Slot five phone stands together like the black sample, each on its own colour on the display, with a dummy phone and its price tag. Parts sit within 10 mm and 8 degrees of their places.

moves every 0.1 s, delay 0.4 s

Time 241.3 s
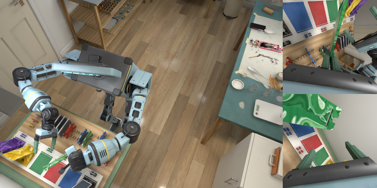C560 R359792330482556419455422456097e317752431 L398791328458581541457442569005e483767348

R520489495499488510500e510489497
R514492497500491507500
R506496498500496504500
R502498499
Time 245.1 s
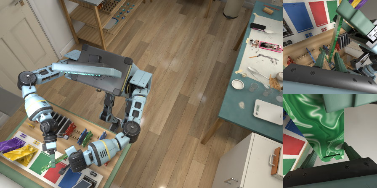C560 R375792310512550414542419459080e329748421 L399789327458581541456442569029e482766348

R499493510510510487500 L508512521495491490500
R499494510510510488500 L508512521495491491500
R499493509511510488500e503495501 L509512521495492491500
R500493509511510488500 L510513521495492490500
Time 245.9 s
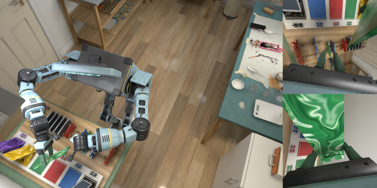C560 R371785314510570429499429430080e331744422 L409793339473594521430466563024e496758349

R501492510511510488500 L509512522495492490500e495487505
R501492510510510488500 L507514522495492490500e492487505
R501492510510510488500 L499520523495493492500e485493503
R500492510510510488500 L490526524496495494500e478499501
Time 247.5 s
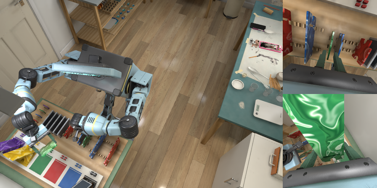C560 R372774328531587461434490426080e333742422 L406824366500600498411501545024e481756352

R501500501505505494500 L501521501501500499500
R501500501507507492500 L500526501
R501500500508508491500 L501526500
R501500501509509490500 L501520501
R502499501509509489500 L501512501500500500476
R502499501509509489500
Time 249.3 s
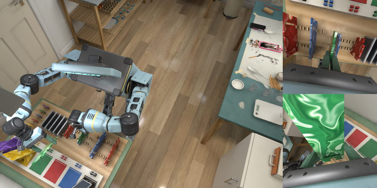C560 R373774329552582475420538454080e334749416 L405813364498600493414502551005e482750354

L493497488488513504500
L493497488487513504500e507495501
L493496488487513505500e507496501
L493496489488513505500e508498500
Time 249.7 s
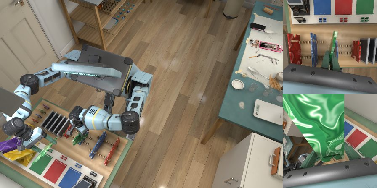C560 R373774329552582475420538454080e334749416 L402810359489596476425508565005e483747355

L493497489488513504500
L492496489488513504500
L492496490488513504500
L493496490487513504500
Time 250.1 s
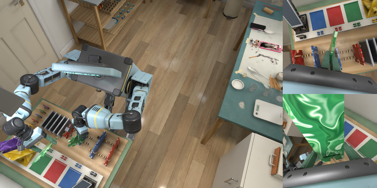C560 R373774329552582475420538454080e334749416 L399809354477589461439517577005e486746355

L493495490487513505500
L493495490488513505500
L493496490488513504500
L492496490487513504500e510504498
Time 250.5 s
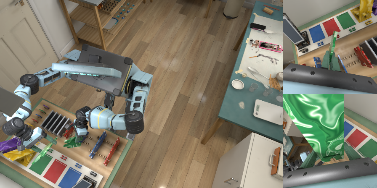C560 R373774329552582475420538454080e334749416 L396807349463579452454529584005e489747354

L492495490487513504500
L493495491488513504500
L493495491488513505500
L493496491488513505500
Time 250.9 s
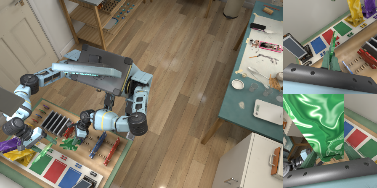C560 R373774329552582475420538454080e334749416 L393805345447567447469542585005e493749353

L493495491488513504500
L494495492488512504500
L495496493490510504500
L496498496493507503500
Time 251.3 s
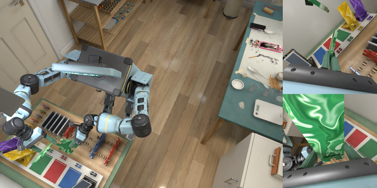C560 R373774329552582475420538454080e334749416 L389803341433553448482557580005e498753352

L498498497496504501500
hold
hold
hold
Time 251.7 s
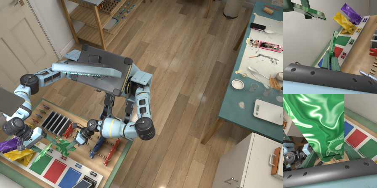C560 R373774329552582475420538454080e334749416 L386801337421540453493569572005e503758350

hold
hold
L499491494499501500500e500491503
L499483487498501499500e501482506
L500478483498501498500
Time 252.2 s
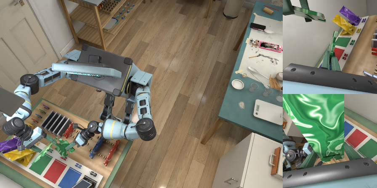C560 R373774329552582475420538454080e334749416 L386801336419538455494571570005e504759350

L500477483498501497500
L500478483498501497500
L499481486
L499487491499500499500
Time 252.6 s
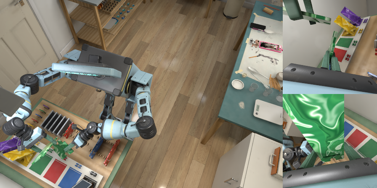C560 R374774329552582475420538454080e334749416 L385796333419538455496573569005e504755351

L500494495
hold
hold
hold
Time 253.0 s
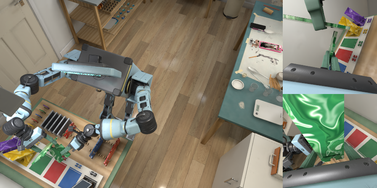C560 R373774329552582475420538454080e334749416 L385787326420540455499574567005e504747355

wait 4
L500498500500501500500
L499496499
L498495500
L497496501
L497497502
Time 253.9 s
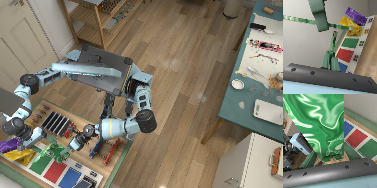C560 R373774329552582475420538454080e334749416 L385787325420540455500575567005e504745355

L497497503
L497496504
L497496504e499504498
L496496504
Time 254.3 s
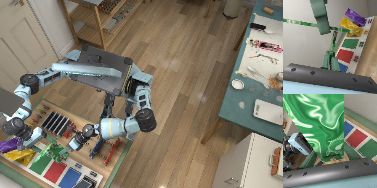C560 R373774329552582475420538454080e334749416 L384785325420540456500575567005e503744356

L496496504
L496495505
L496495505
L495496505
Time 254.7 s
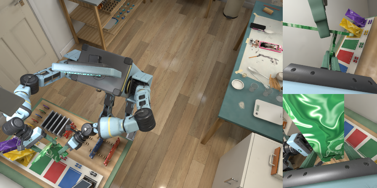C560 R373774329552582476420538454080e334749416 L383784326420540455500575567005e502743356

L495496505
L496496505
L496495505
L496495505
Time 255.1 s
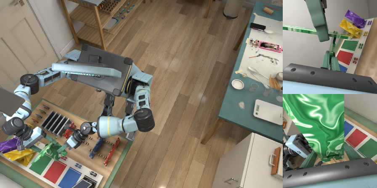C560 R373773329552582476420538454080e334749416 L382782328420540455500575567005e501743356

L496495505
L496496504
hold
hold
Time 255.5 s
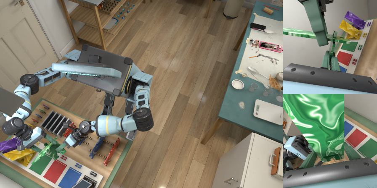C560 R373773329552582476420538454080e334749416 L381781329420540455500575567005e500742357

hold
L498498502500501501540
hold
L500501500500500500500
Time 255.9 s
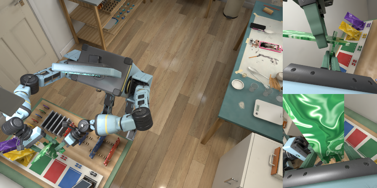C560 R373773330552582476420538454080e334749416 L380780330420540455500575567005e499741357

hold
hold
hold
R497502501499502501500 L506497503e507502499
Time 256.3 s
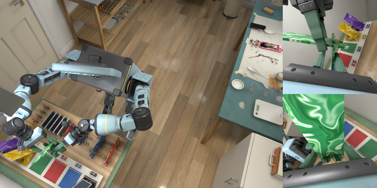C560 R374774329552582476420537454080e334749416 L379780331420540456500575567036e499741357

R492508503497506502500 L516492509e518504499
R488513506496510503500 L526490514501498499479e527504501
R483518509495513505500 L534493516504495499500e530507501
R481520510494515506500 L534500514508492498500e526509500
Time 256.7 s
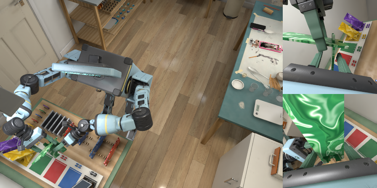C560 R373774329552582475419537454080e334749416 L379780331420540455500575567045e499741357

R480520510493515506500 L528509509510489497500e515507500
R479522510493515506500 L523515506512487496500e506502501
R478521510493515506500 L521515505512486496500e505501500
R479520511494515506500e486499521 L522515505512487496500e504505498
